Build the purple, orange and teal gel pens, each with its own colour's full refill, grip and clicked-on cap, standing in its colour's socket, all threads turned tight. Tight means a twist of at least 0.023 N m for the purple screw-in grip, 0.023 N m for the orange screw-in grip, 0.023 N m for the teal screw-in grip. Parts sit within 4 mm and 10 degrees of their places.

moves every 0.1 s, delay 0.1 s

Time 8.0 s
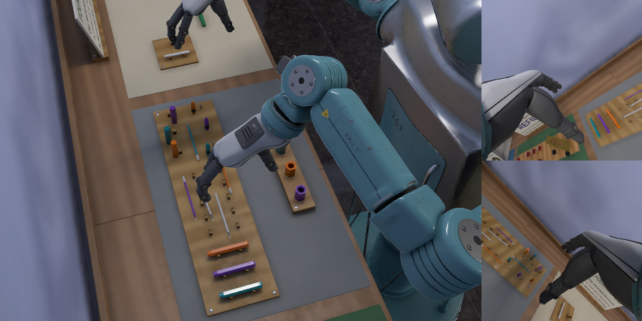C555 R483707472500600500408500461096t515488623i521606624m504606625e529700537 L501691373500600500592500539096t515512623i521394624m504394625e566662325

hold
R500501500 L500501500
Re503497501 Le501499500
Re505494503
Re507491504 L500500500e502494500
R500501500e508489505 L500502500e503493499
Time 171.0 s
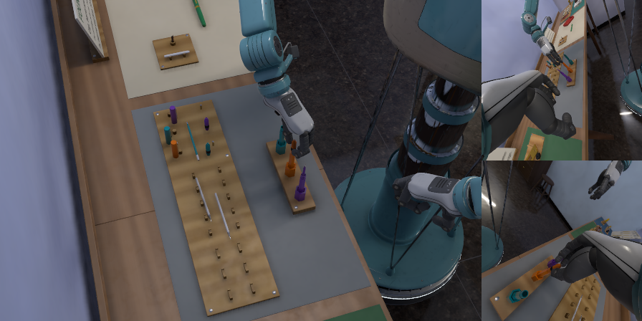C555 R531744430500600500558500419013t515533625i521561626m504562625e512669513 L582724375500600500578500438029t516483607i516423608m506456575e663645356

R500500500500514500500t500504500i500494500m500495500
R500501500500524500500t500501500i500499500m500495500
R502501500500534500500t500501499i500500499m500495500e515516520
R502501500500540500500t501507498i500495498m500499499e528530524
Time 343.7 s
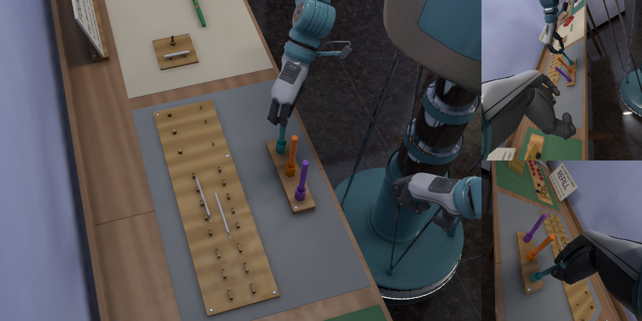C555 R526742446496600498447496415008t515534624i521557625m504557625e545688540 L582724375500600500578500438029t516483607i516423608m506456575e663645357

Rt500505499i500496499m500497499
Ri500496499
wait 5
R500495500t500509497i500494498m500497499
R500489500t500511497
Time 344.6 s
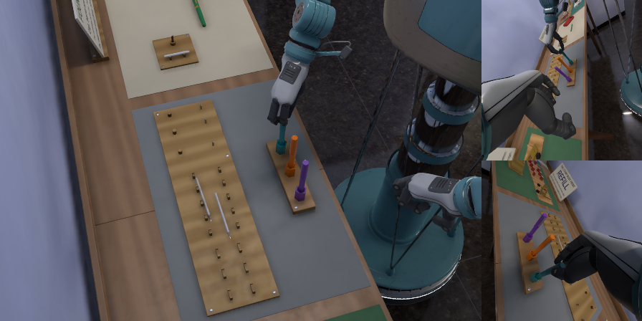C555 R526742446496600498447497415007t516534624i521556625m504556625e545688540 L582724375500600500578500438029t516483607i516423608m506456575e663645357

R500487500t500512496i499492497m500496498
R500488500m500495498
Rt500512496i499491497
R500497500t500514495i499490496m501494497
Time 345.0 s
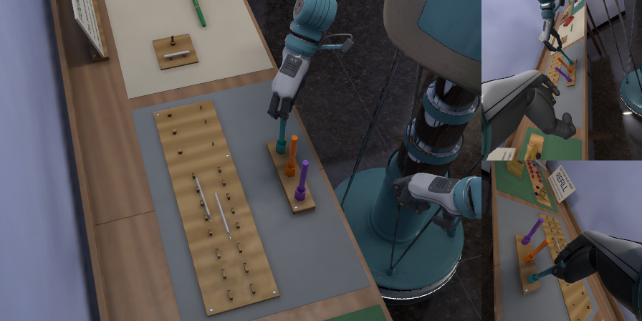C555 R526737446496600498447496415006t515535624i521556625m504556625e543687541 L582724375500600500578500438029t516483607i516423608m506456575e663645357

Rt500516495i499489496
R500500500
R500501500
R500506500t501516494m500493497
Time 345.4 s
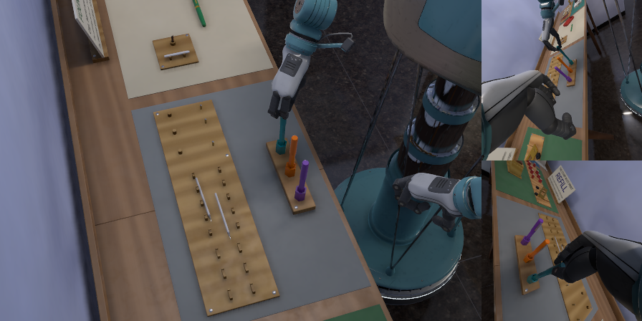C555 R526737446496600498447496415005t515535624i521555625m504556625e543687541 L582724375500600500578500438029t516483607i516423608m506456575e663645357

R500511500
R500513500
R500511500
R500507500
